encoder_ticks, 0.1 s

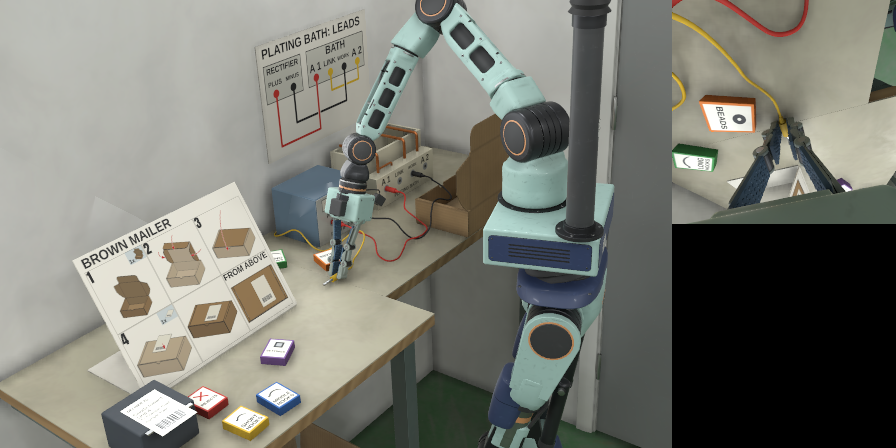R joints 41 52 42 122 -46 17 -39, 461 58 24, 12 32 -94, -95 33 -1, 12. Torso joints 438. Base. Camera -263 1684 993, 37 -82 -43, -93 -37 -8
2514,2636,2531,3434,1520,2238,1608,12,438,0,0,2048

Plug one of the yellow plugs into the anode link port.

2556,2624,2581,3439,1537,2281,1576,0,438,0,0,2048
